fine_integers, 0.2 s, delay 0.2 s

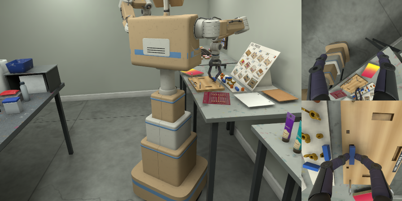R 368 -195 873, 0 0 -100, -62 78 0, 8, tips 0 -12 146, 0 13 146. L 392 429 1131, 0 0 -100, 99 -12 0, 126, tips 0 75 146, 0 -74 147. Base. Camera -1214 -738 1412, 74 54 -40, 57 -82 -6
36822,-19524,87322,10289,-29624,40,815,0,-1186,14564,0,1289,14614,39198,42919,113051,-23469,-20866,29,12610,0,7456,14602,0,-7401,14657,0,0,0

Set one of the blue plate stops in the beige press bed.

37003,-19624,86978,10298,-29656,-67,0,0,218,13926,0,-875,13528,39214,42924,113049,-23470,-20867,29,12610,0,7456,14602,0,-7401,14657,9,-10,3
